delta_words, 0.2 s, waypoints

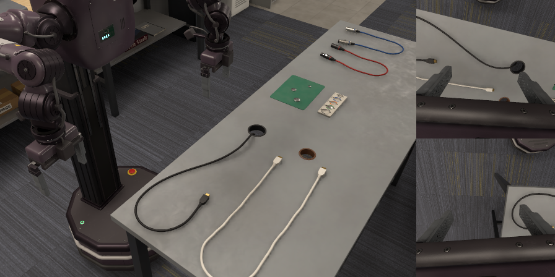R -342 712 672, 0 100 0, 50 0 87, 110. L 27 694 1031, 0 100 0, 50 0 87, 110. Base. Camera 956, 0 66 75, 100 0 0

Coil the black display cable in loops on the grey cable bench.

R right 0 L right 0 B535497460
